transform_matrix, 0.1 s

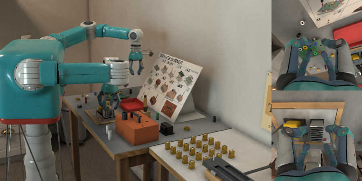R 342 68 67, -8 4 -100, -47 -88 0, 55, tips 0 -34 122, 35 0 123, 0 35 123, -34 0 122. L 523 361 158, 0 -1 -100, 65 -76 0, 34, tips 0 24 123, 24 0 123, 0 -24 123, -24 0 123. Base. Camera 238 -1510 638, 14 94 -30, 99 -15 0
right matrix: 0.879 -0.471 -0.078 0.342 -0.469 -0.882 0.037 0.068 -0.086 0.004 -0.996 0.067; gripper: 0.055; thumb: 0.000 -0.034 0.122; index: 0.035 0.000 0.123; middle: 0.000 0.035 0.123; ring: -0.034 0.000 0.122
left matrix: 0.762 0.647 -0.001 0.523 0.647 -0.762 -0.005 0.361 -0.004 0.004 -1.000 0.158; gripper: 0.034; thumb: 0.000 0.024 0.123; index: 0.024 0.000 0.123; middle: 0.000 -0.024 0.123; ring: -0.024 0.000 0.123
base: 0.000 0.000 0.000

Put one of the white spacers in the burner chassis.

right matrix: 0.880 -0.470 -0.070 0.340 -0.469 -0.882 0.035 0.053 -0.078 0.002 -0.997 0.112; gripper: 0.061; thumb: 0.000 -0.037 0.123; index: 0.037 0.000 0.123; middle: 0.000 0.037 0.123; ring: -0.037 0.000 0.123
